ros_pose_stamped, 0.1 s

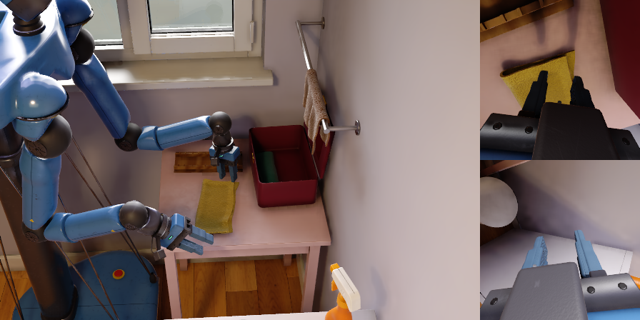R 448 -267 176, 81 1 -58, 58 1 81, 42. L 528 143 56, 10 -5 -99, 85 -51 11, 36. Base. Camera 495 -1392 1468, 4 75 -66, 100 -5 0
right_pose: {position: {x: 0.4475, y: -0.2669, z: 0.1755}, orientation: {x: 0.625, y: 0.632, z: 0.326, w: 0.322}}
right_gripper: {position: 0.0425}
left_pose: {position: {x: 0.5279, y: 0.1431, z: 0.0559}, orientation: {x: 0.868, y: 0.494, z: 0.033, w: 0.045}}
left_gripper: {position: 0.0357}
base: {forward: 0.0000, left: 0.0000, turn_left: 0.000}

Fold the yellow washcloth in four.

right_pose: {position: {x: 0.4511, y: -0.2754, z: 0.1861}, orientation: {x: 0.625, y: 0.626, z: 0.332, w: 0.328}}
left_pose: {position: {x: 0.5198, y: 0.1460, z: 0.0566}, orientation: {x: 0.902, y: 0.429, z: 0.024, w: 0.041}}
left_gripper: {position: 0.0397}
base: {forward: -0.0001, left: 0.0000, turn_left: 0.000}
